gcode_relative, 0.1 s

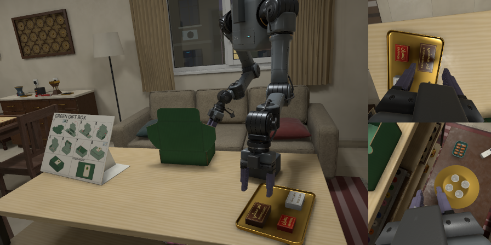R 268 -102 53, 51 -1 -86, -2 -100 0, 36. L 375 603 88, 15 14 -98, 64 -77 -1, 69. Base. Camera 745 1258 545, -23 -93 -29, -96 27 -10

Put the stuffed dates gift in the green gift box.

T2 G91 G1 X0.7 Y3.1 Z-1.9
